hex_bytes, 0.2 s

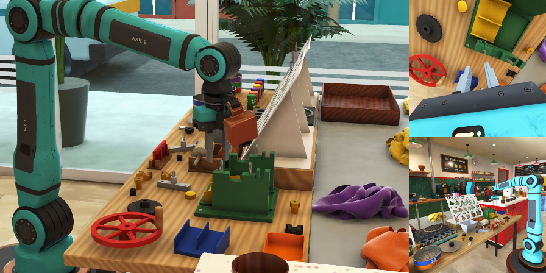R 33 471 1365, 0 100 1, 93 -1 38, 29. Base. Camera 1414, 0 30 96, 100 -1 0

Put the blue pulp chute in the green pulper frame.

6276E28F87F47F4A97BC6800800800
